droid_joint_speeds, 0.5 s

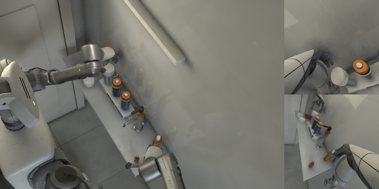R joints 69 76 -93 125 -133 33 -134, 464 -209 182, 0 0 -100, 76 65 0, 60, tips 12 13 134, 26 88 135, 7 89 135, -11 43 71. L joints 13 26 -18 125 2 -101 35, 551 314 201, -2 13 -99, -98 -21 -1, 68, tips 12 -9 134, 26 -93 136, 7 -93 136, -11 -43 71. Torso joints 876. Base. Camera 81 -546 1600, 33 39 -86, 85 -53 8

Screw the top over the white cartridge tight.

[0.00, 0.00, 0.00, 0.00, 0.00, 0.00, 0.00, 0.42, 0.000, 0.000, 0.000, 0.000, 0.000, 0.000, 0.000, 0.000, 0.000, 0.000, 0.000, 0.000, -0.11, -0.12, 0.09, -0.10, -0.05, 0.17, 0.19, 0.34, 0.000, 0.000, 0.000, 0.000, 0.000, 0.000, 0.000, 0.000, 0.000, 0.000, 0.000, 0.000, 0.000, 0.000, 0.000, 0.000]
